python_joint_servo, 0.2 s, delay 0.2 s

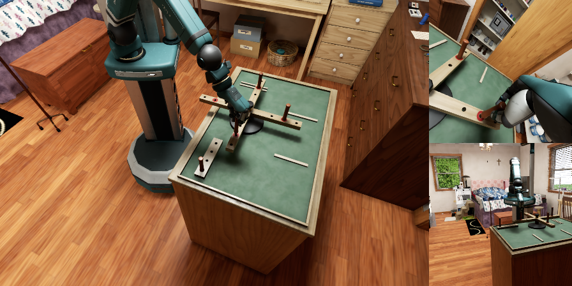R joints -49 29 102 13 -2, 442 468 164, 1 -1 -100, 63 78 0, 4, tips 15 33 124, 16 60 125, 7 44 63. Torso joints 650. Base. Camera 1004 405 767, -61 -2 -79, -2 100 -1
arm.servo_j([-0.862, 0.501, 1.773, 0.222, -0.031])
arm.gripper.move(0.004)
arm.move_thumb(0.015, 0.033, 0.124)
arm.move_index(0.016, 0.060, 0.125)
arm.move_middle(0.007, 0.044, 0.063)
torso.move(0.650)
base.move(0.000, 0.000, 0.000)

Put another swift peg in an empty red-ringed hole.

arm.servo_j([-0.864, 0.516, 1.773, 0.206, -0.029])
arm.gripper.move(0.000)
arm.move_thumb(0.017, 0.047, 0.119)
arm.move_index(0.018, 0.047, 0.120)
